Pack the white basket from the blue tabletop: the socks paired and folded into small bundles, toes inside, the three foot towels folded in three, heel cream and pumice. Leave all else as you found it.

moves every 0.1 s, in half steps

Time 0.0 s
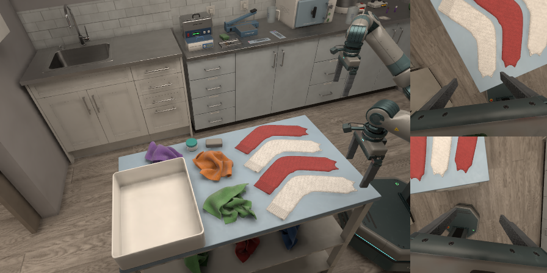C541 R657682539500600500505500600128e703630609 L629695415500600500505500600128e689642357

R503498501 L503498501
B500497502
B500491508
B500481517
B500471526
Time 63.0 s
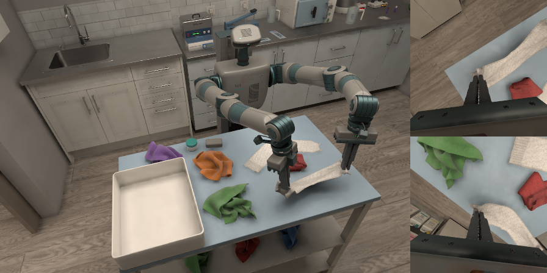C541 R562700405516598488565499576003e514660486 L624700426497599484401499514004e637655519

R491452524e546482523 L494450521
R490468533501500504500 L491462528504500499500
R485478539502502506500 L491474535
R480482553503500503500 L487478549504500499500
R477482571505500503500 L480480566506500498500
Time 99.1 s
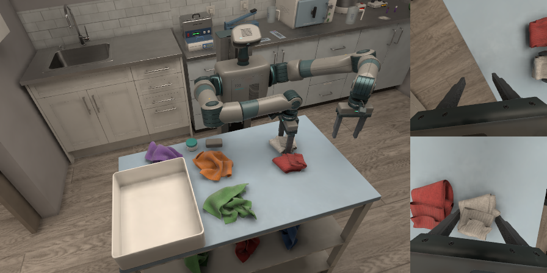C541 R582729489500600500491500600101e498667480 L647710480500600500400500508080e683655556

hold
R498498501499500498497
hold
R498498501500500500497
hold
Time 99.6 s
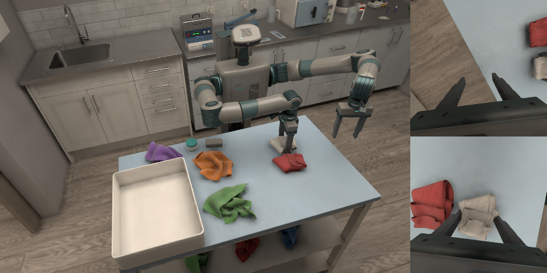C541 R582729489500600500491500600093e498667480 L647710480500600500400500508080e683655556

R497500503500500500497
hold
R497498503500500500497
R498498501
R498498501500500500497
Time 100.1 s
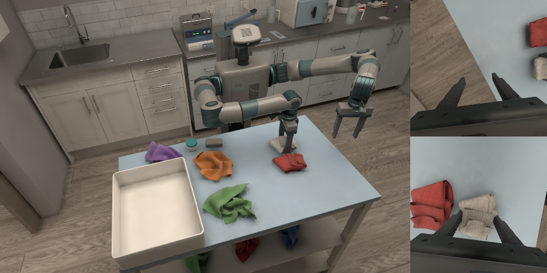C541 R582729489500600500491500600087e498667480 L647710480500600500400500508080e683655556

hold
R498498501500500500497
hold
hold
hold
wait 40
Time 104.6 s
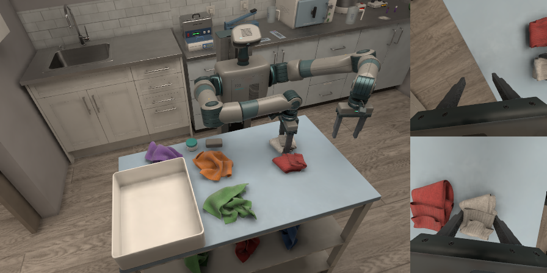C541 R582729489500600500491500600081e498667480 L647710480500600500400500508080e683655556

R499498503500500500497
hold
R499498503500500500497
hold
R496498501500500500497
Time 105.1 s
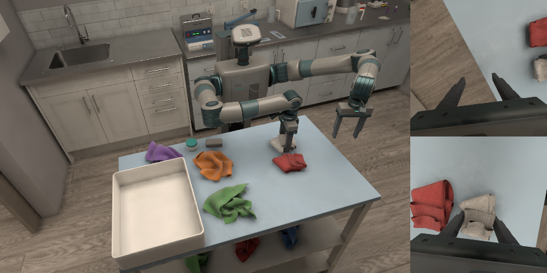C541 R582729489500600500491500600072e498667480 L647710480500600500400500508080e683655556

hold
R496498501500500500497
hold
R498498501499500498497
hold
